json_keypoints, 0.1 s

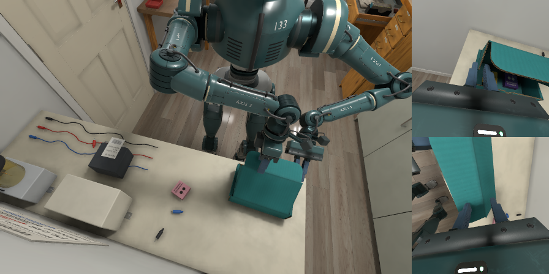R 451 59 196, 28 -5 -96, 95 -15 29, 44. L 457 200 125, 88 -15 -46, -16 -99 1, 14. Base. Camera 713 -93 764, -51 -6 -86, -11 99 0
{"right": {"points": [417.1, 64.7, 310.5, 420.6, 64.1, 186.4, 481.2, 54.2, 204.7]}, "left": {"points": [352.3, 218.1, 179.9, 454.7, 183.6, 125.0, 460.1, 217.2, 124.5]}, "base": [0.0, 0.0, 0.000]}

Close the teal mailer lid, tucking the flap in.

{"right": {"points": [415.7, 64.1, 308.5, 419.5, 63.3, 184.4, 480.0, 53.4, 202.8]}, "left": {"points": [347.8, 250.4, 193.8, 447.9, 214.7, 135.5, 453.9, 248.2, 135.4]}}
